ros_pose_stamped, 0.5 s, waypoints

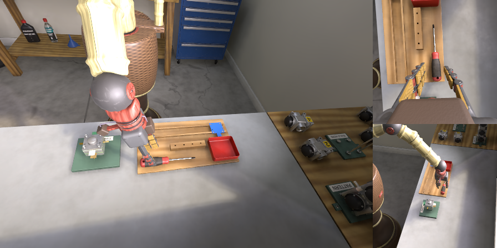R 664 157 79, 0 26 -97, 100 6 1, 52. Camera 952 172 601, -61 17 -77, 12 98 13
pose: {position: {x: 0.6641, y: 0.1571, z: 0.0787}, orientation: {x: -0.679, y: -0.723, z: -0.092, w: 0.090}}
gripper: {position: 0.0520}

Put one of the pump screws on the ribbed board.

pose: {position: {x: 0.6155, y: 0.0463, z: 0.1400}, orientation: {x: -0.633, y: -0.773, z: -0.032, w: 0.036}}
gripper: {position: 0.0180}
